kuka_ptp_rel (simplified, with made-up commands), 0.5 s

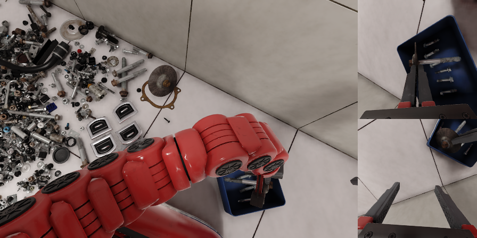R joints 24 7 32 30 72 -39 40, 448 -396 261, 8 -5 -100, 59 81 1, 80. L joints -58 8 15 17 47 -27 59, 426 -227 117, -8 -41 -91, -22 89 -39, 3. Torso joints 114. Camera 319 -5 728, 28 9 -96, 38 -92 2

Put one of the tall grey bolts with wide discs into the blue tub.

L: PTP_REL {A1 -0.28, A2 0.24, A3 -0.46, A4 -0.89, A5 -0.60, A6 0.71, A7 -1.86}
L: GRIP(0.1)
